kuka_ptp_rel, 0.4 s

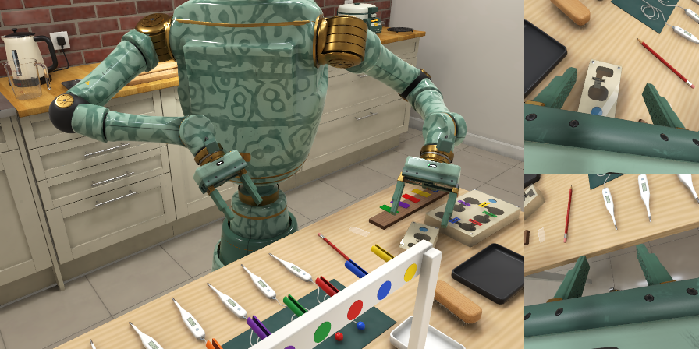R joints 73 24 -105 126 33 -62 -91, 347 75 81, 35 66 -66, 80 -58 -16, 67. L joints -52 31 46 130 -117 53 -45, 286 446 79, 72 -19 -67, -23 -97 2, 93. Torso joints 332. Camera 1142 368 575, -86 -27 -44, -28 96 -3

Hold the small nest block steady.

R: PTP_REL {A1 -2.75, A2 -16.85, A3 0.45, A4 -9.78, A5 1.76, A6 -7.14, A7 1.38}
R: GRIP(53.4)
L: PTP_REL {A1 -0.38, A2 -2.31, A3 0.83, A4 -1.01, A5 1.46, A6 1.54, A7 -5.14}
L: GRIP(86.9)
SET_torso({t1 0.9})
